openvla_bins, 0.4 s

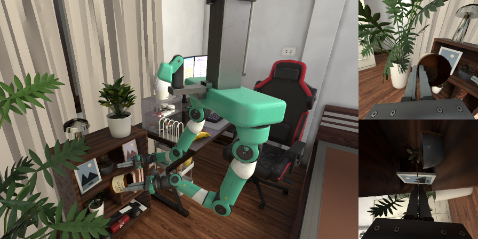R -393 302 1287, -92 14 -36, 7 98 20, 2. L -257 333 955, -99 15 3, -7 -59 81, 5. Base. Camera 1368, 1 -93 -37

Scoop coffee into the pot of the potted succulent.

125 112 128 83 135 110 1 128 128 128 128 128 128 11 128 128 128
